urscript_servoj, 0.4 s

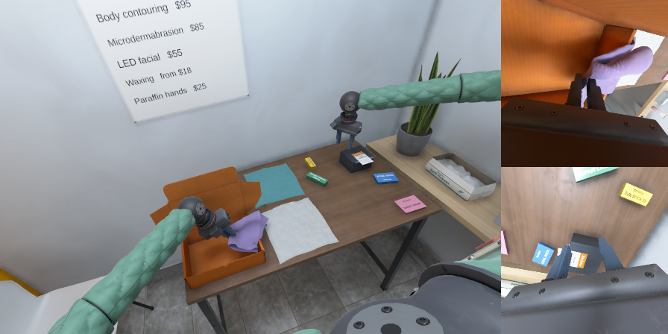R joints 82 52 -97 95 84 -78 -67, 814 -330 183, 0 0 -100, 93 37 0, 48. L joints 47 65 -67 111 92 -64 31, 643 306 108, -4 -47 -88, -8 -88 47, 10. Torso joints 810. Base. Camera 100 354 856, 74 -22 -64, -38 -92 -12
servoj([1.4390, 0.9028, -1.6896, 1.6612, 1.4602, -1.3542, -1.1769]) # right
rq_move(144) # right
servoj([0.8188, 1.1405, -1.1729, 1.9395, 1.6036, -1.1110, 0.5479]) # left
rq_move(231) # left
set_torso([0.810])
set_base([0.000, 0.000, 0.0000])

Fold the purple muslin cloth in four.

servoj([0.7717, 1.1589, -1.1492, 1.8796, 1.7154, -1.0703, 0.4155]) # left
rq_move(243) # left
set_base([0.000, 0.000, 0.0001])
